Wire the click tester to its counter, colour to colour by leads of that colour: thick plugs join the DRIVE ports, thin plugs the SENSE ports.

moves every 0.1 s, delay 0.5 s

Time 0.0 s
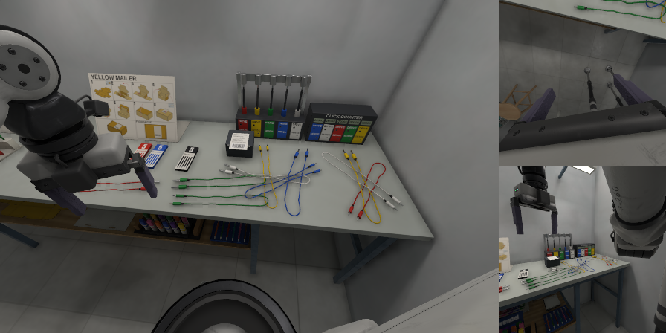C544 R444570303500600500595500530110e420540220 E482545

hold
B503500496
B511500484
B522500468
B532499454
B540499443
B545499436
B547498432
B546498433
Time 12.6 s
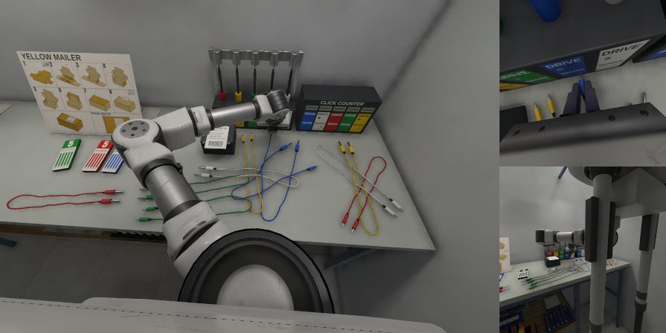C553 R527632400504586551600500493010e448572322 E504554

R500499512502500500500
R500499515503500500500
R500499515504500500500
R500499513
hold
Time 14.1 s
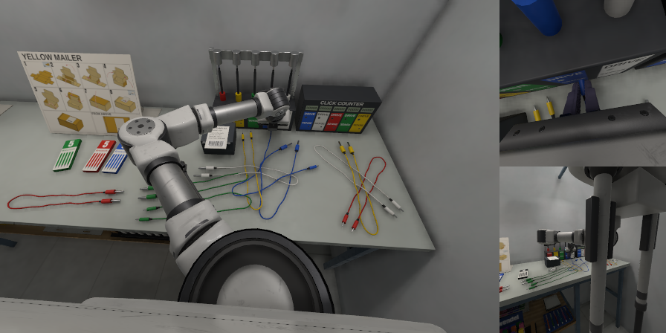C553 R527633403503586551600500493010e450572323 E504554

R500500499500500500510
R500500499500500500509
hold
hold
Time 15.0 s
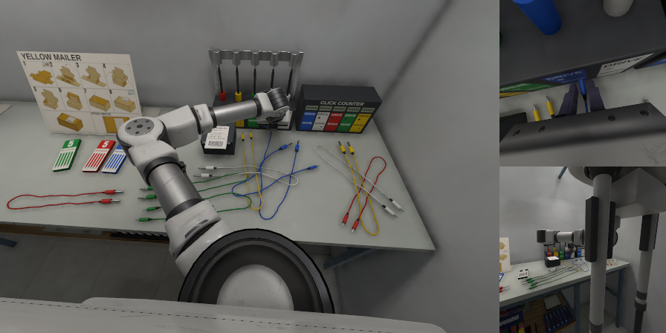C553 R527633403503586551600500493019e449572323 E504554

R512483472500512500500
R521487465500519500500e489496490
R529495461500525500500
R533500460499529500500
R534502460499530500500
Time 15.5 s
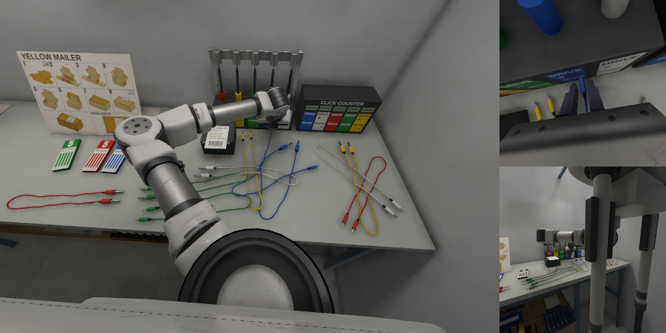C553 R528628399505586551600500491019e448569322 E504554

R534502460500531500500
R534502459500531500500
R532502460499529500500e504505504
R530502462499527500500e506507506
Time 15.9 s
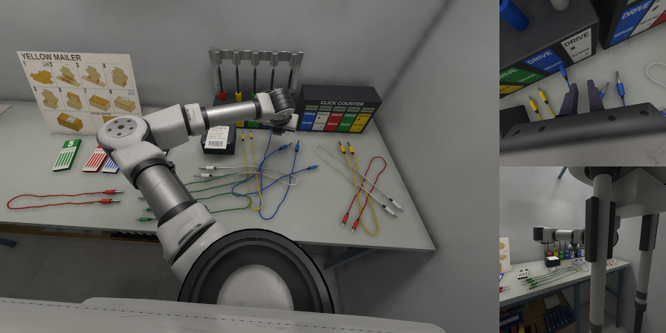C553 R537625385519586548592500462019e444568318 E504554

R524504470500521500500
R515508481500512500500
R507509490
R503506496500501500500
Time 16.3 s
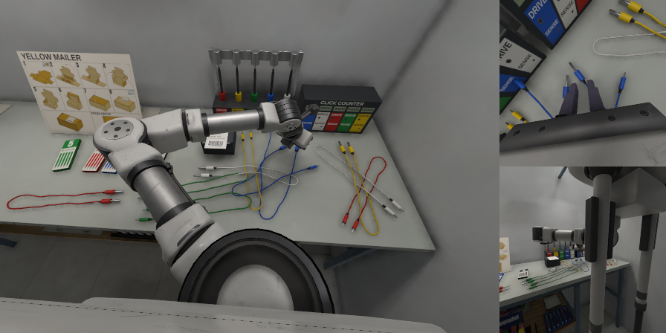C553 R552626367538586533566501424019e444569319 E504554

hold
hold
hold
hold
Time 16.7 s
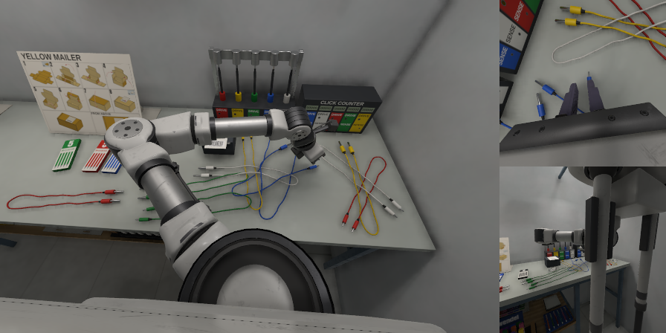C553 R561628356545587522544500410019e447571321 E504554

R500500500
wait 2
R501508500500499500503
R503516500500498500500
R503520500
R502520500500499500500
R501516500
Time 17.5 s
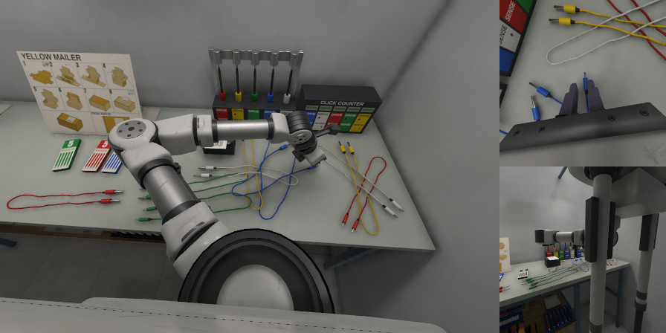C553 R561629355545587522544500410019e447571321 E504554

R500511500
R500506500
hold
R500503500499500500500
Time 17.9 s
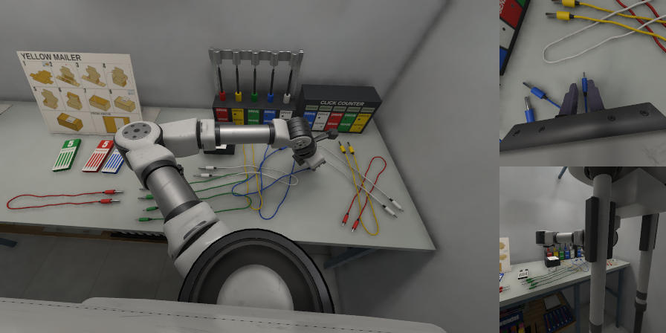C553 R562636356544587523545501411022e448575322 E504554

R500503500499500500478
hold
hold
hold
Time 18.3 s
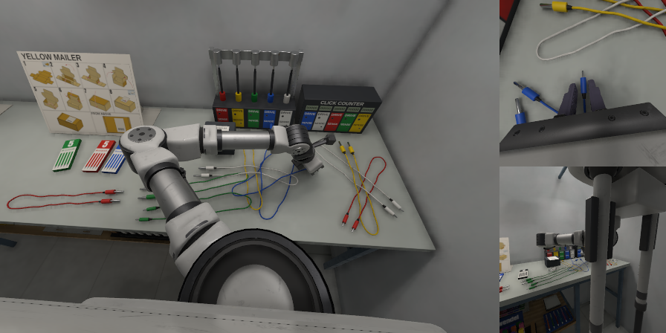C553 R562640356544586524546501411022e448577322 E504554

hold
hold
hold
hold
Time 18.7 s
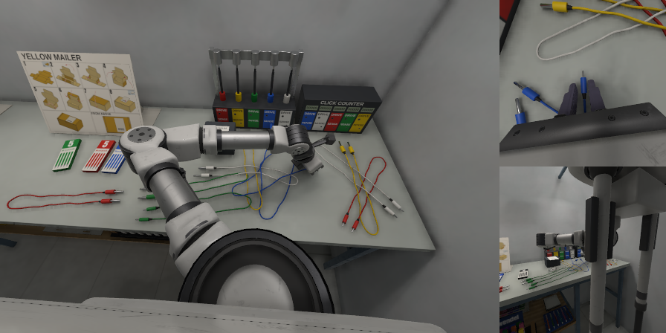C553 R562640356544586524546501411010e448577322 E504554

R502493498
R504482499499499500500
R512472505500492500500
R521470510500484500500
R530481517500477500500
R532493523500472500500e548499529
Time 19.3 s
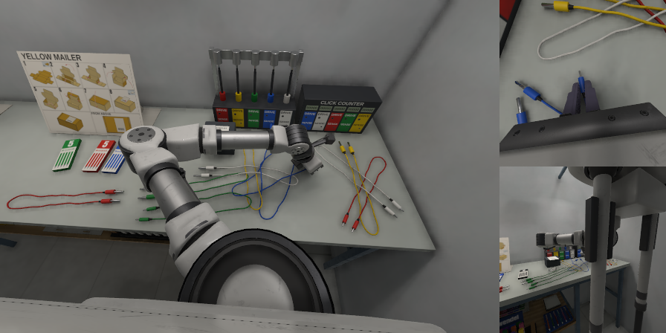C553 R562639356544587523546501411010e448576322 E504554

R521499528500469500500
R504500533500468500500
R487501539500468500500
R476501542500469500500
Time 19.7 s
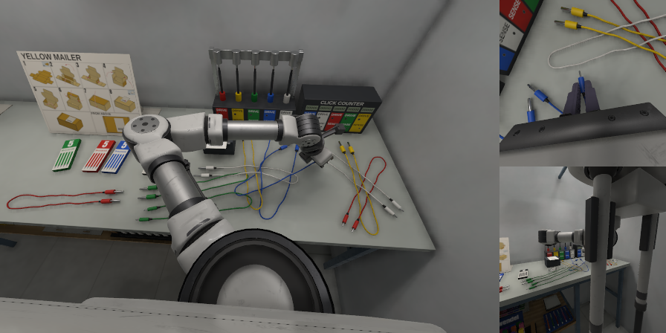C553 R569628359540587530560500420010e458570329 E504554

R475505542500473500500
R480509538500479500500
R488511527500488500500
R496509516501495500500
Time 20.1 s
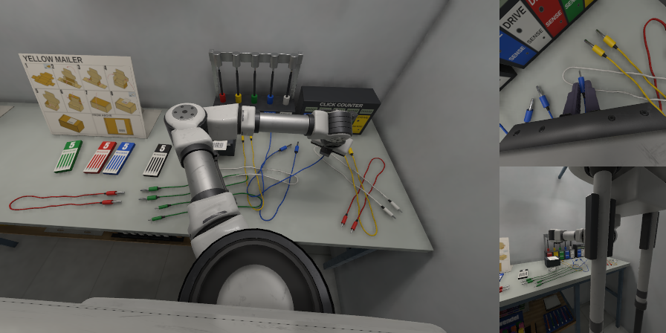C553 R574629374519587546592500461010e472572336 E504554

R500506508
R500504504500500500500
R500502502
hold
